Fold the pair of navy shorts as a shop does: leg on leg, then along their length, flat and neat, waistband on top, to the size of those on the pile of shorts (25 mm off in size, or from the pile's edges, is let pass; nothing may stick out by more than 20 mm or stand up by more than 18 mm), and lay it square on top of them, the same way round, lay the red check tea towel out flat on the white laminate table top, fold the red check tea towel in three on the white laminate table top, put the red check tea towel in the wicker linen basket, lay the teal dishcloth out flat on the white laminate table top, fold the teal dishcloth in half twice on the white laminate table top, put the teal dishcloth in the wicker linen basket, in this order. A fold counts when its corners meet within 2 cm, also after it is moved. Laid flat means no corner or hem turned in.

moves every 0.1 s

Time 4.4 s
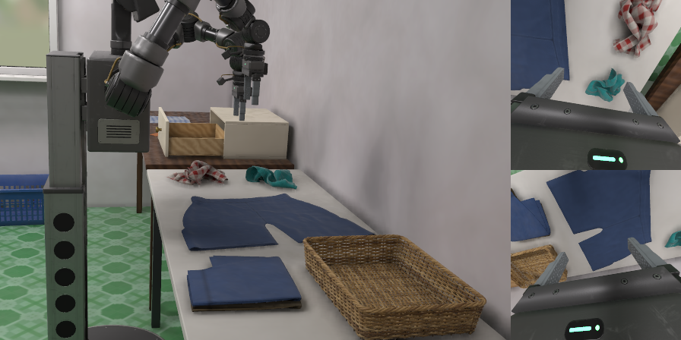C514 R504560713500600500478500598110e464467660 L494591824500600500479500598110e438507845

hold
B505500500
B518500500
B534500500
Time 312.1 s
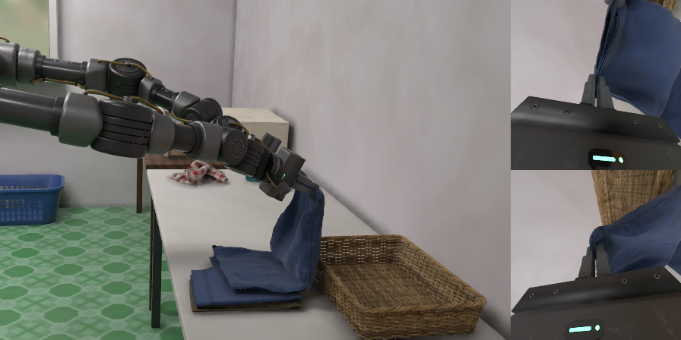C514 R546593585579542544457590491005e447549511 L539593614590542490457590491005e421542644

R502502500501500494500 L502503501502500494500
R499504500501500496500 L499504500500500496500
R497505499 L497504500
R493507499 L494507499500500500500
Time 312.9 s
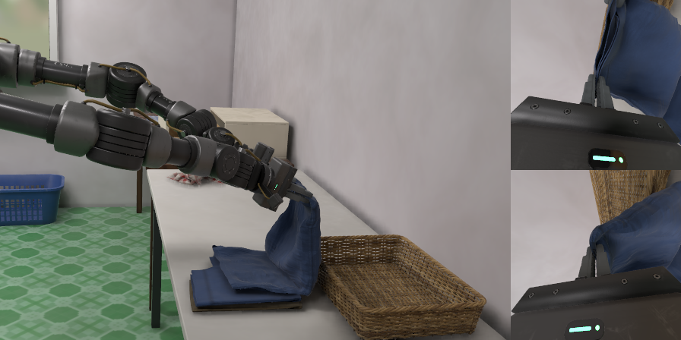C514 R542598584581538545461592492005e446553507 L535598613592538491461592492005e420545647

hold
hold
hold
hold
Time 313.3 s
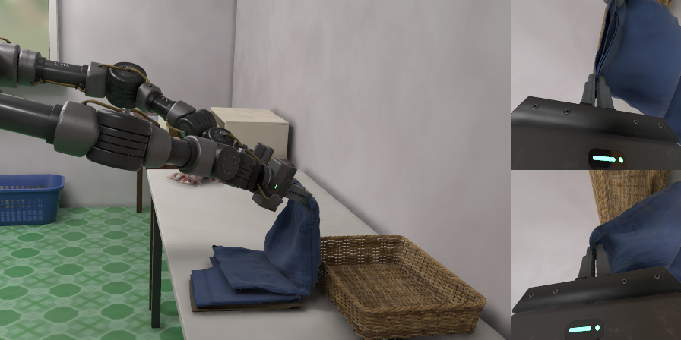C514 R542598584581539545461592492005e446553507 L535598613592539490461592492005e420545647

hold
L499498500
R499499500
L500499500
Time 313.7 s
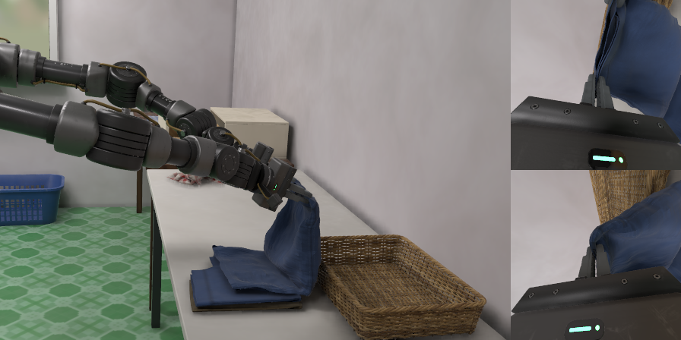C514 R542598584581538545461592492005e446553506 L535598613592539491461592492005e420545648

hold
hold
hold
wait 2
R497501499 L496501499
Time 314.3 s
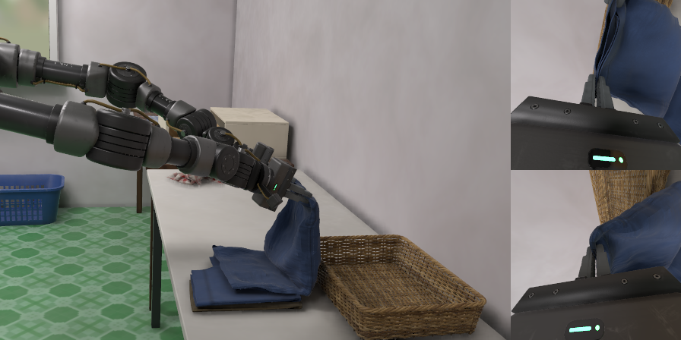C514 R542598584581538545461592492005e446553506 L535598613592539490461592492005e420545647

R493503498500500501500 L493503498500500501500
R491504498499500502500 L491504498
R490504498 L490503497499500502500
R489504497500500501500 L489505498
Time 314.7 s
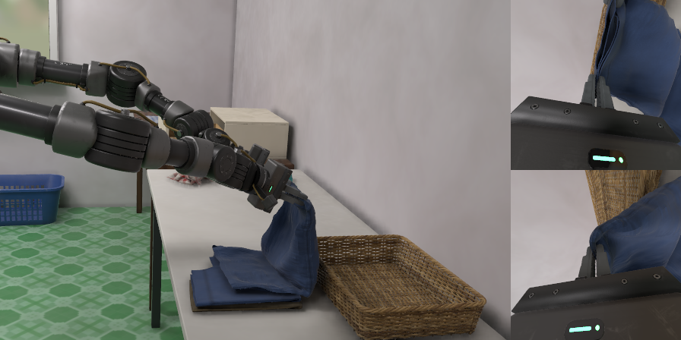C514 R539600584580540544459591491005e446553503 L532600612591540490459591492005e419544650

R488506497500500502500 L489506498500500502500
R488507497500500502500 L488507497500500502500
R487508496499500502500 L487507496500500502500
R486509496499500502500e500499491 L486508497500500502500
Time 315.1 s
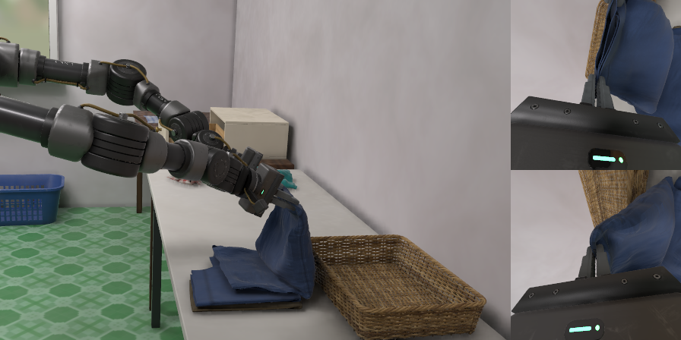C514 R534603582579543544456590491005e446554499 L527603611590543490456590491005e418544653

R486509497 L486509497
R486510497500500501500 L485510497499500501500
R485511497 L485511497
R485511497 L486511497
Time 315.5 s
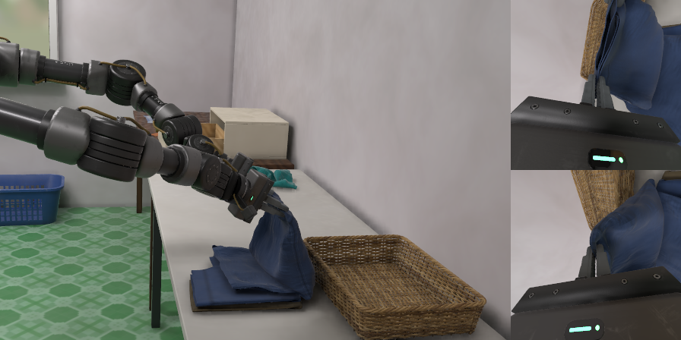C514 R528606581578544544455589491005e446556495 L521606610589544490455589491005e417545656

R485512496 L485513496
R485513496500500501500 L485513496
R485514496 L484513496500500501500
R484514497 L484513497
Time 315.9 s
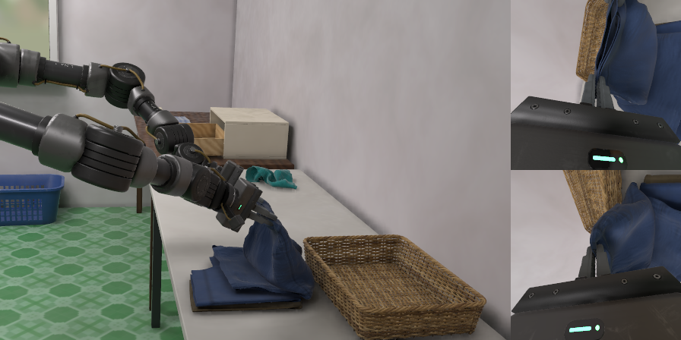C514 R521613579578545544454588491005e445559492 L514613609589545490454588491005e416547659

R485513497 L485514497
R484514496 L485514496
R484514496e498506494 L484514496
R485514497e498505495 L484514496
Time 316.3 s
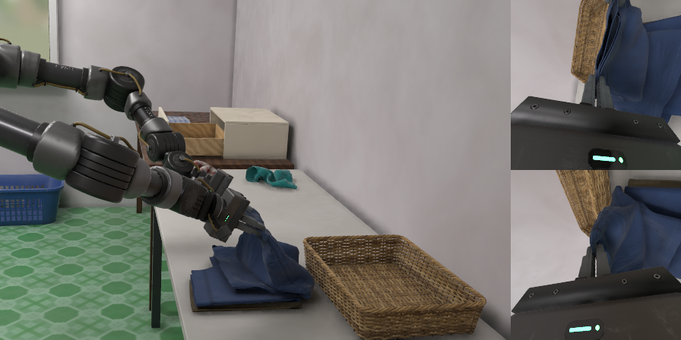C514 R515618578578545544454588491005e443562489 L509618607589545490454588490005e415550660

R486514497500500499500 L485514496
R485514497 L486514497500500499500
R485514496 L485514497
R486514496 L485514496
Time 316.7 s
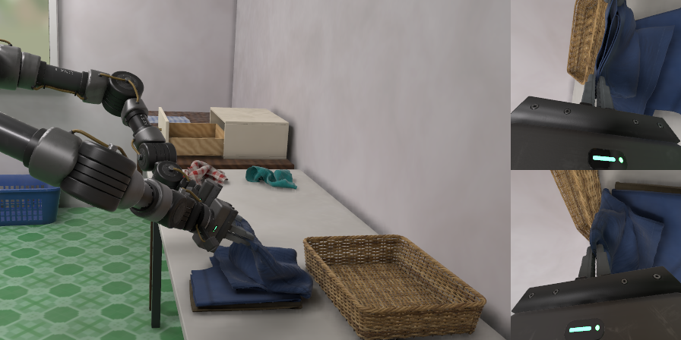C514 R509624577578545544455589491005e442566487 L502624606589544490455589491005e414554661

R486514497500500499500 L486513497
R486513497 L487513497500501499500
R487513497500500499500 L488513497
R488513497500500499500 L488513497501500499500
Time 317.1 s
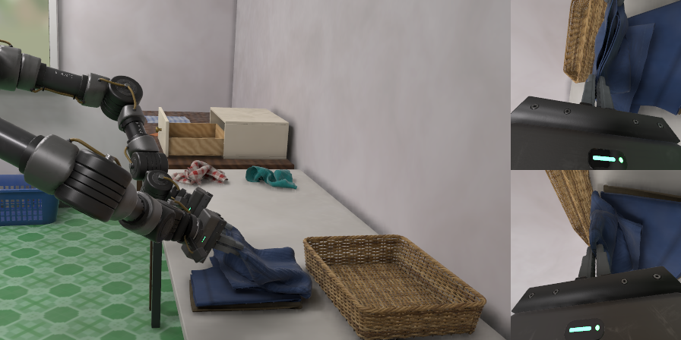C514 R503630575579544544455589491005e440570486 L496631605589544489455589491005e414557660

R489512498501500498500 L489512497501500498500
R489511498501500498500 L489511497
R490511498e498505502 L489511498500500498500
R490510498500500498500 L490510498
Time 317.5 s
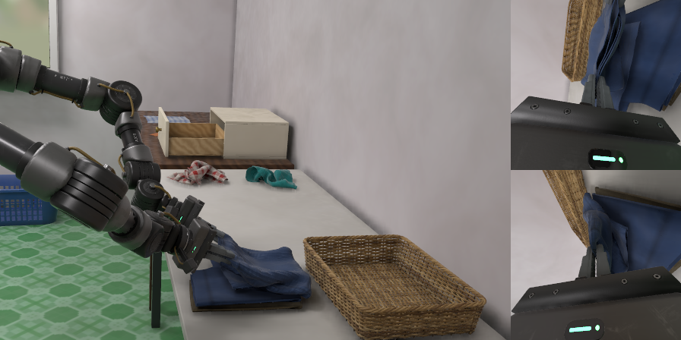C514 R498636574579542544457590492005e439573486 L491636604590542490458590492005e413560659

R491508498 L491509498500500498500
R492509498500500499500 L492509498
R493508498500500499500 L493508498
R494507498 L494507498501500499500
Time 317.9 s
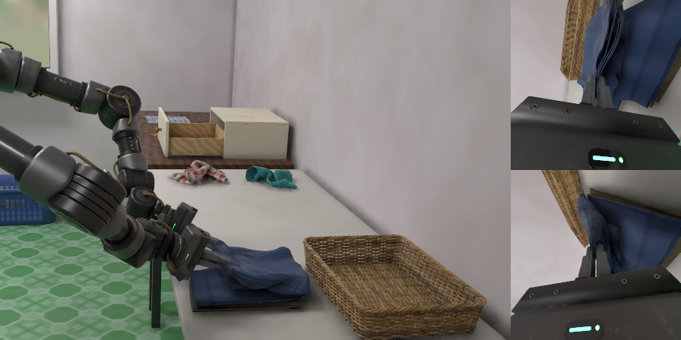C514 R495639574580540544459591492005e438576487 L488640603591540490459591492005e413563657

R495506499501500499500 L495505499
R497503500 L497503500
hold
hold
hold
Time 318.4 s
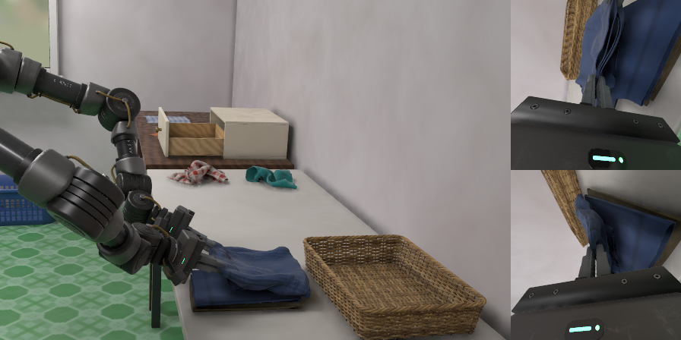C514 R493641573581539544460591492005e437577487 L486641603591539490460591492005e413564656

R499501499 L499501499
R498503499500500499500 L498503499500500499500
R496505499 L497505499
R495506499500500499500 L496506499500500499500
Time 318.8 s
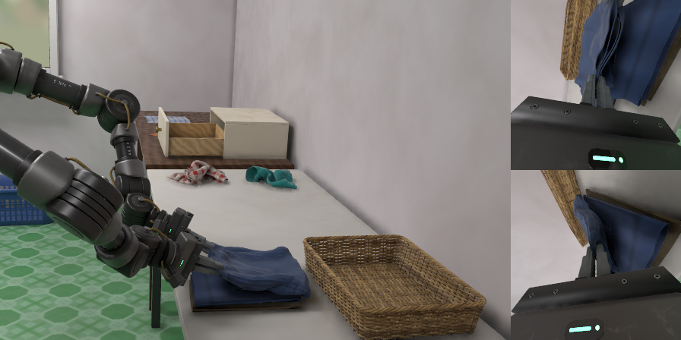C514 R492643573581539544460592492005e436578487 L485643602592539490461592492005e413565655

R495507499500500499500 L494507499500500499500
R494507499500500499500 L493507499
R494507499500500498500 L493507499500500498500
R493508499 L494507498
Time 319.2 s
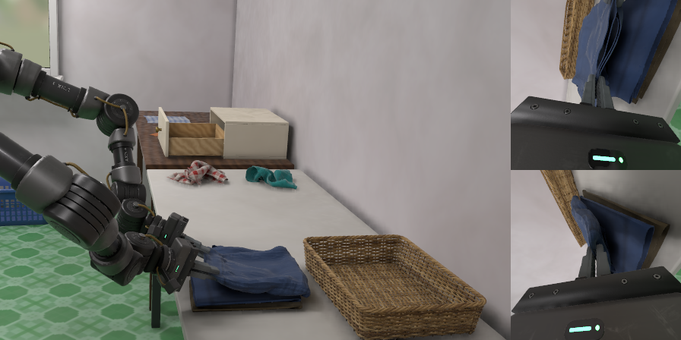C514 R490646573582537544462592492005e435581488 L483646602592537490462592492005e413567653

R492508498501500498500 L493508498501500498500
R493507498 L493508498
R493507498500500498500 L492508498501500498500
R493507498 L493506499e496510497
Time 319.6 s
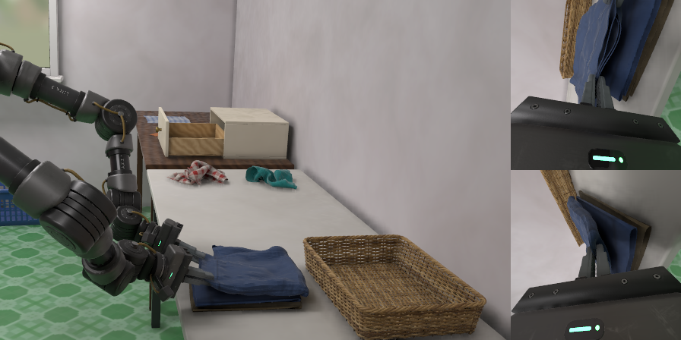C514 R487649572582535545464593492005e433584489 L480649601593535490465593493005e412571650

R493506499500500498500e493510499 L493506499500500499500e495512499
R494505499e492512498 L494505499500500499500e495511499
R495504499501500499500 L495504499500500498500e496509498
R497502499 L496503499e497507499
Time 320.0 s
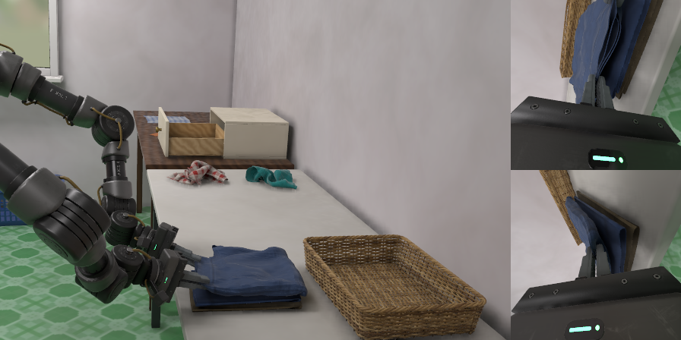C514 R485651571583534545466594493005e430588489 L478651601594533491466594493005e410575650

R497502500
hold
hold
hold
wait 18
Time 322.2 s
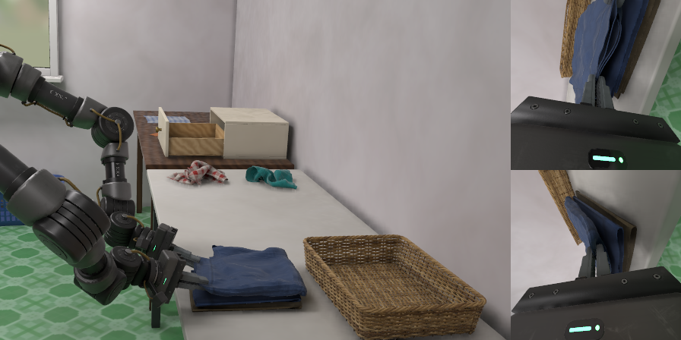C514 R484651571583533545466594493005e430589489 L477652601594533491466594493005e410576650

R498501499 L498501499
R497502499 L497502499
R495503499 L495503499e497505500
R495503499 L495504499e496507500
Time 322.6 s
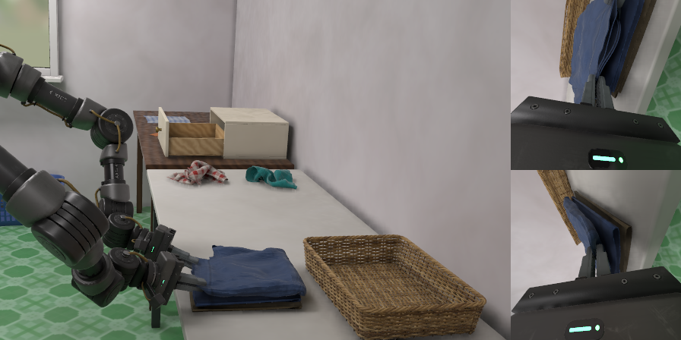C514 R483653571583533545466594493005e430590489 L476653600594533491466594493005e409577649

R495503499 L495504499e496506500
R496503499 L496502499e498504500
hold
hold
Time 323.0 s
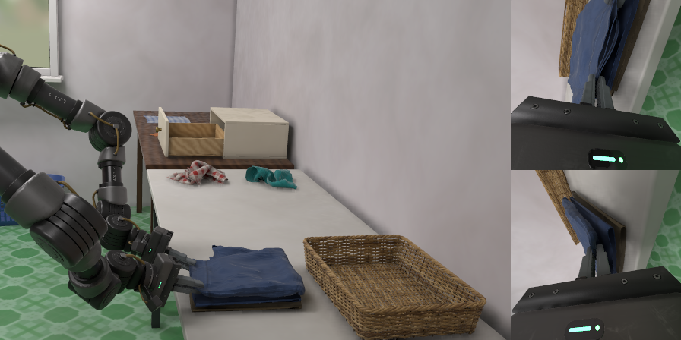C514 R481654571583533545466594493005e429591489 L475653600594533491466594493005e408579649

L500500500
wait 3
R500499500500500500510 L500499500500500500510
R500499500500500500516 L500499500500500500516
R500498500 L501498500500500501500
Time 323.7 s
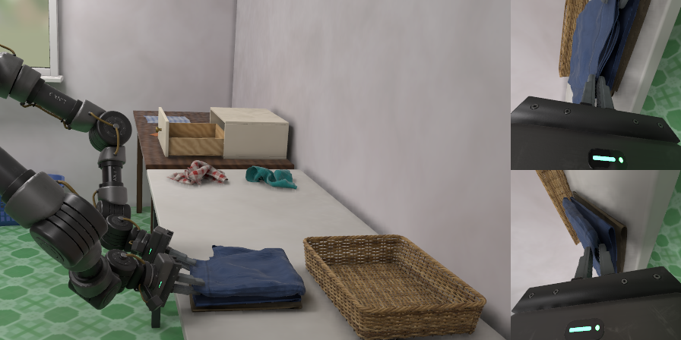C514 R482653571583533545466594493013e429590489 L475653600594533491466594493005e408579649

R501497500499500501508 L501497500500500502520
R501496500499500503500 L500496501499500503500
R499497500499500505504 L499497501499500504504
R496498499499500506500 L496498499499500506500
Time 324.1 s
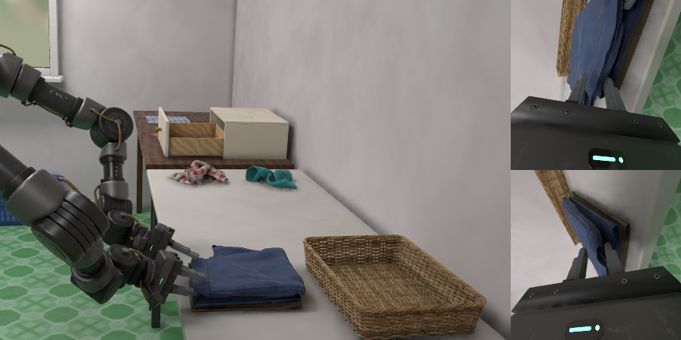C514 R482652571582537544462592492032e430588487 L475652600593537491463592492032e409576652

R493499498499500507500 L492499498499500507500
R489499497498500508500 L489499498498500508500
R486499496498500509500 L487499496498500509500
R485498497498500509500 L485498496498500509500
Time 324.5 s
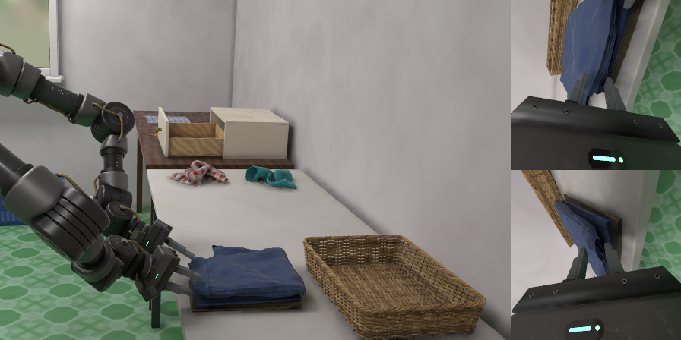C514 R477652570577547544452587491032e431585482 L470652599588547490452587490032e408574658

R486496497498500509500 L485496496498500509500
R487494497498500509500 L487494497498500509500
R488491497498500509500e504488488 L489491498498500509500
R490488498498499510500 L491489498498500510500
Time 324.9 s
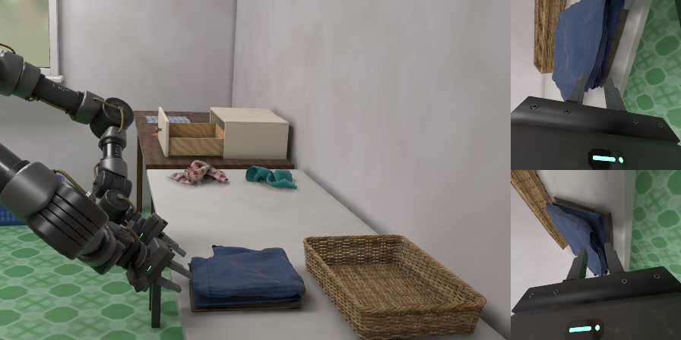C514 R471649568570558542441580488032e432581477 L465649598581558489441580488032e406572666

R494486499498499510500 L494486498498500510500
R497485500498500509500 L496485499498500509500
R499486499498500508500 L498486500498500508500
R499490499498500506500 L499491501499500506500
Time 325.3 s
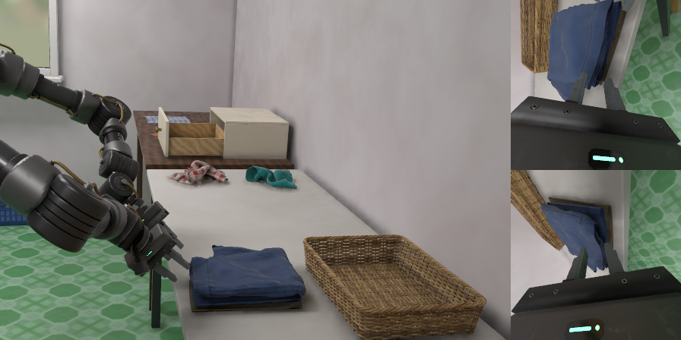C514 R470643568562567541431571486032e434577474 L463643597573568487431571486032e403572671

L500496500
hold
hold
L500500500
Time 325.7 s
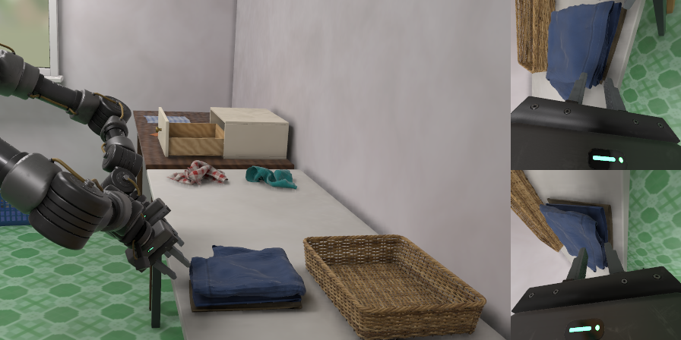C514 R470642568560569540429569486032e434577474 L463642597571569487429569486032e403572671

hold
hold
R500501500 L500501501
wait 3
R499500500499500501500 L500500501499498501500
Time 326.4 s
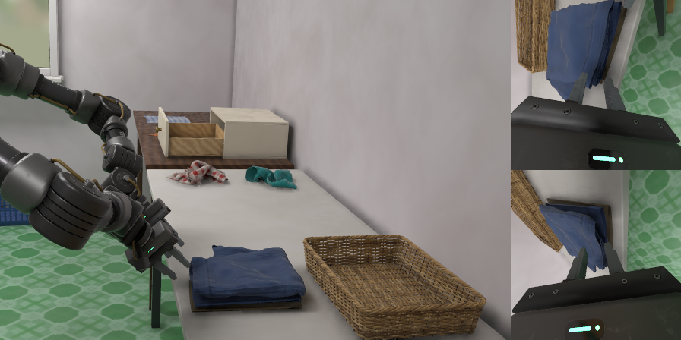C514 R470642568560569540429569486032e434577474 L463642597571569487429569486032e403572671

R498500500499500502503 L500499501498496502503
R498499500499501502500 L500499501498495502500
R498499499498501503504 L500499502498494503500
R497500499498500504500 L500500502497492503500
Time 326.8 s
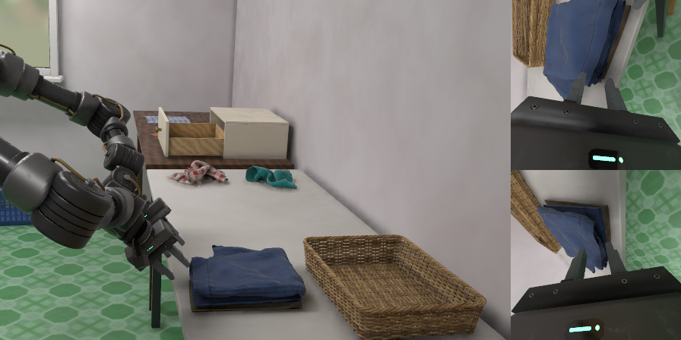C514 R469642568558572539427567485036e435576475 L463642598570571489429567480035e402574670

R497499498498500504500 L501500503496490504500
R496500498497501504500 L501499503496490504500
R496499498497501505503 L500499503496489504503
R496500498496501506500 L500499504496488505500
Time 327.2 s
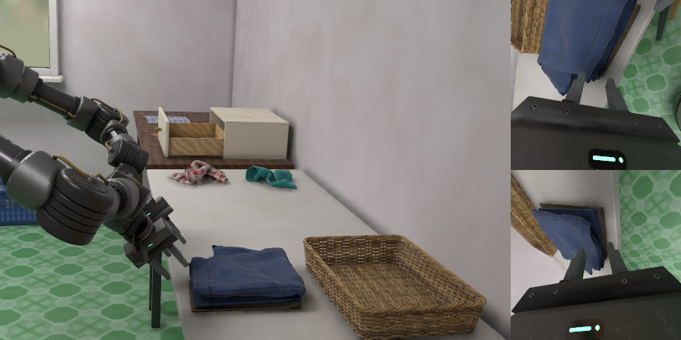C514 R467642567554576536423562483039e436576477 L463642599567574494429561466038e402578667

R496499498496501506500 L500499504496488506500
R495499498496501506500 L501499504495487506500
R495499498496501506504 L500500503495486505504
R495499498496501506500 L500499503495486505500
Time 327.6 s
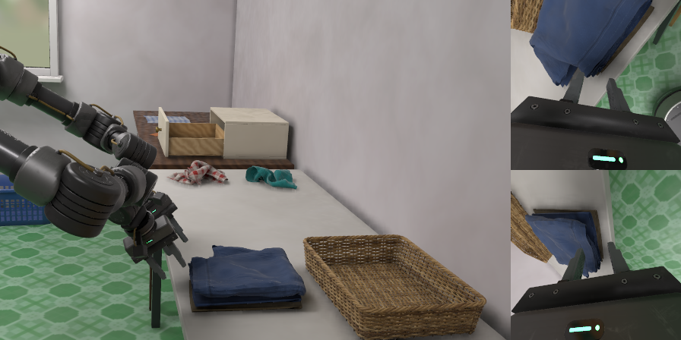C514 R465642566546583530417553481043e438574482 L463642601560580502433551447042e402582662

R495499498496501506500 L500499503495485506500
R494500498496501507500 L500499504495485507500e508498482
R494499497496501507504 L500499503495485507504e512491485
R495498497495501507500 L501499503494485506500e513486488
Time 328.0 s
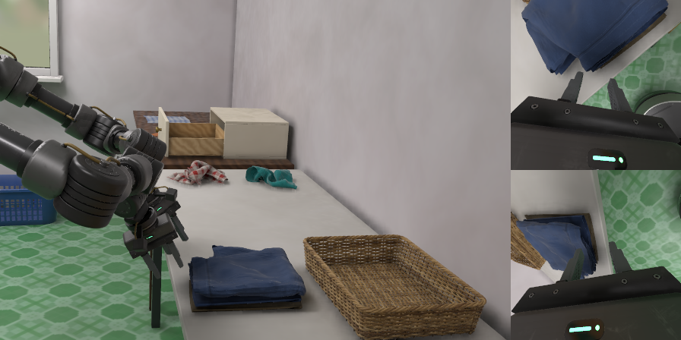C514 R463641565538589525412544480047e440571486 L463641602551586507442540429046e405582655

R494499498495501507500 L500499504494484506500e513484491
R494499498496502507500 L500498504494484507500e514478492
R494499498496501507504e505488511 L500498504495485507504e514476493
R494499497495501507500e507486512 L500498503495485506500e513477494
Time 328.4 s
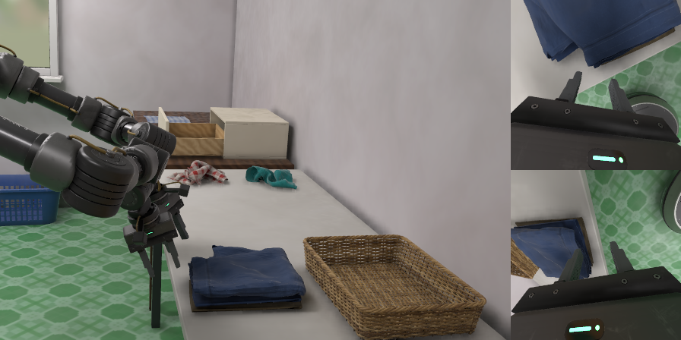C514 R460641564529594519408533479051e442568491 L464641604540591510457529415050e410573651

R494498497495501507500e506486512 L499499503494485507500e510481495
R494498498496501507500e505487511 L499499503494485507500e508484495
R495498498496501506503e504488510 L499498503495485506504e507486495
R494499497496501506500e504489510 L500498502495486506500
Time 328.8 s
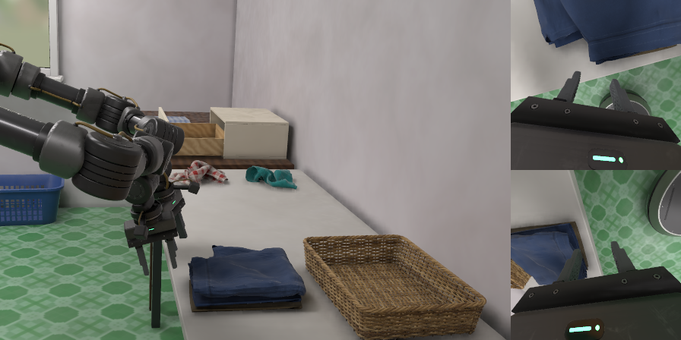C514 R458641564521597513405523478054e444562496 L463641605530595510472519406054e414566649

R494498497496501506500e504489510 L500498502495487506500e504490497
R494498498496501506500e503489509 L500499502495487506500e505488498
R495498498496501506503e503490509 L500499502495487505503e505486498
R496498498497501505500e502490508 L499499502495488505500e504488499
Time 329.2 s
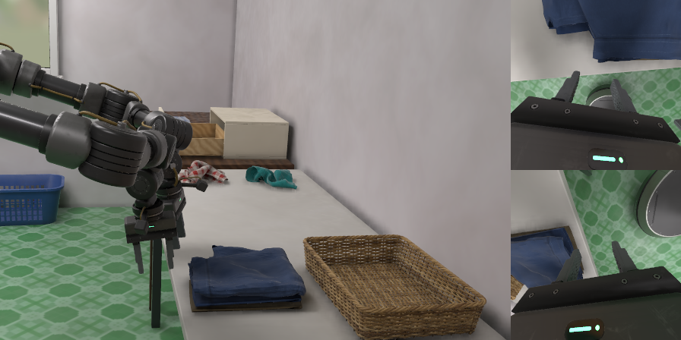C514 R456640562513599507403514479057e445558500 L463640606520598508491510401057e416562648

R496498498497501505500e502490508 L500498502496489505500e503488499
R495499498497501505500e502491508 L500498501496490504500e504489498
R496499498497501504500e502492507 L500499500496491504500e503489499
R497499499498500504500e501493505 L500499501497492504500
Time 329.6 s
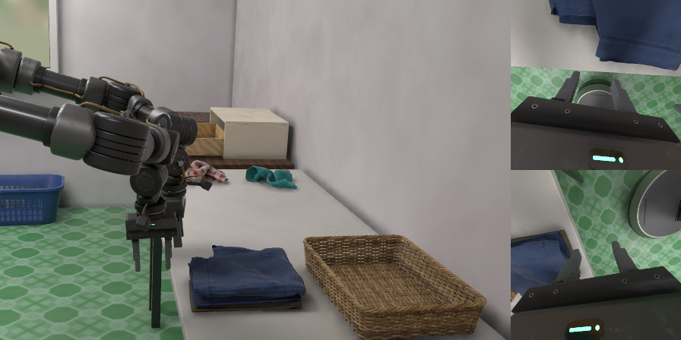C514 R454639562505600502402505480057e446554503 L463639607511599504508503400057e417557647

R497499499498500503503 L500499501497493503503
R498499499498500503500e501492506 L499499501498493502500e501495501
R498499499e502490505 L499499501498495502500
R499499500499501501500
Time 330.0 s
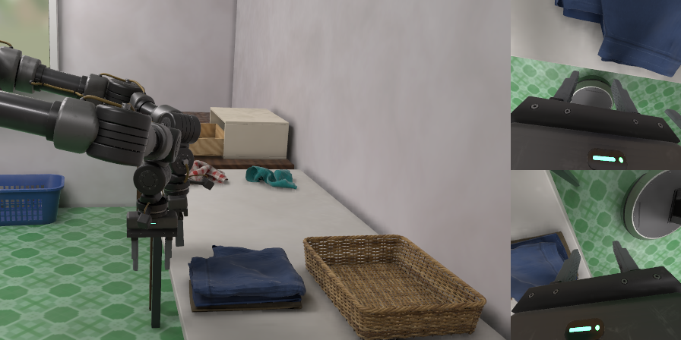C514 R453639561500600500402500480060e447550505 L463639607507600502517501402060e418555647

hold
hold
hold
L500500500500499500500
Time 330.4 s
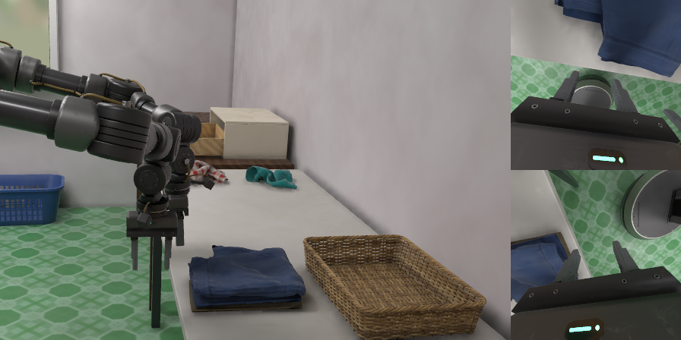C514 R453639561500600499402500481060e447550505 L463639607507600501518500402060e418555647

hold
L500500500500500500500
hold
hold
B506500500
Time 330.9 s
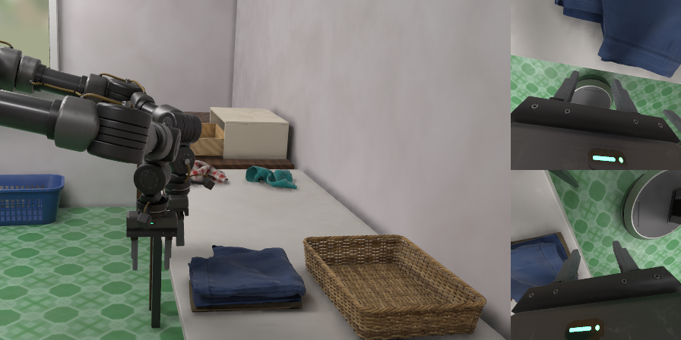C514 R453639561500600499402500481060e447550505 L463639607507600501518500402060e418555647

B517500500
B529500500
B540500500
B549500499
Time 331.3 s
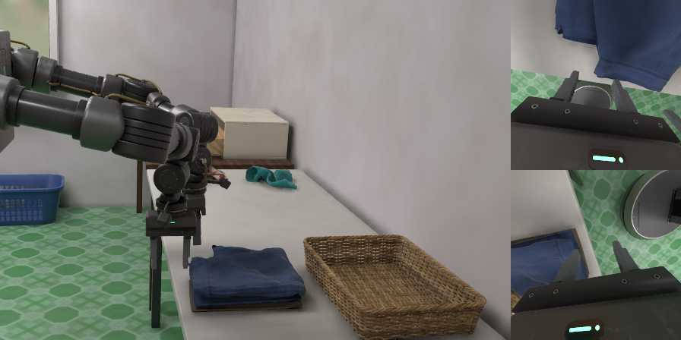C514 R463639563500600500402500481060e458550508 L474639609507600501518500402060e429555649

B556500499
B560500499
B563500499
B562500499
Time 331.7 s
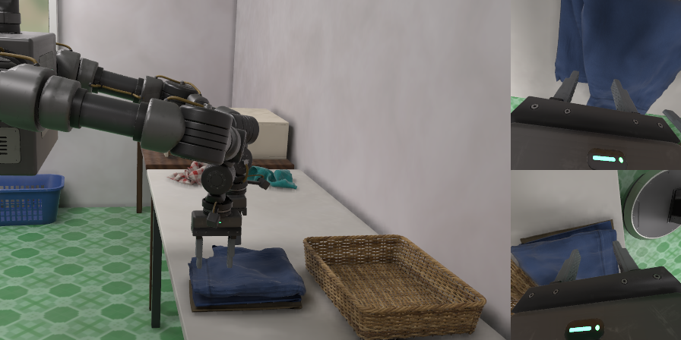C514 R492639569500600500402500481060e483550512 L503639615507600501518500402060e454555654

B559500500
B554500500
B546500500
B537500499
